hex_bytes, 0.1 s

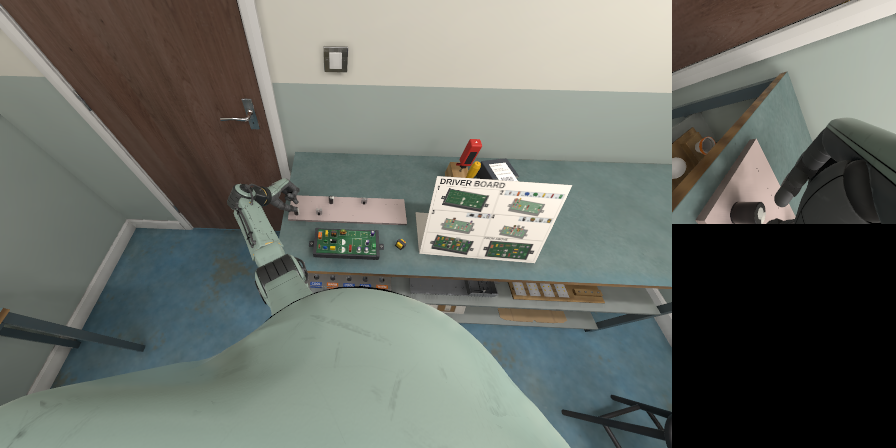R -163 828 621, 57 82 -1, 6 -3 100, 5, tips 19 39 148, 21 74 150, 8 52 89, -13 49 79. Base. Camera 899, 0 84 54, 100 0 0

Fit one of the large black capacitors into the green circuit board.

800800800800800800F2480C7F67FF80180D800800800800800800800800800800
